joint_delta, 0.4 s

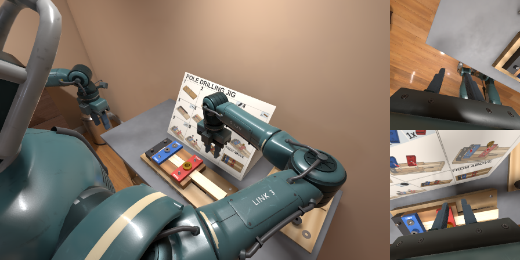R joints 86 37 -90 100 -94 88 -103, 464 -143 105, 0 1 -100, -25 -97 -1, 30. L joints 100 73 -100 123 -88 89 -130, 364 305 142, -1 0 -100, 1 -100 0, 47. Torso joints 408. Base. Camera 35 -318 618, 65 37 -66, 48 -88 -2

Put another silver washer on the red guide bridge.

R499637493505504487368500 L496500497500495495500500 T504 B500500500
